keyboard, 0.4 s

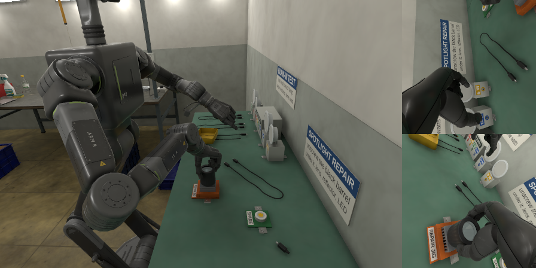R -6 492 719, 0 100 -1, 71 1 70, 51, tips 16 14 124, 24 80 125, 6 80 125, -10 40 61, -21 39 55. L 110 414 968, 55 77 32, -51 0 86, 41, tips 15 -8 125, 15 -85 125, 6 -44 74, -10 -40 66, -21 -39 60. Base. Camera 587, -3 42 91, 100 6 0

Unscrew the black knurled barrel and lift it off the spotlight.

R> q40 x14 thumb -1 -12 3 index 1 5 1 middle 1 5 1 ring 0 0 -2 little -1 0 -1 L> x1
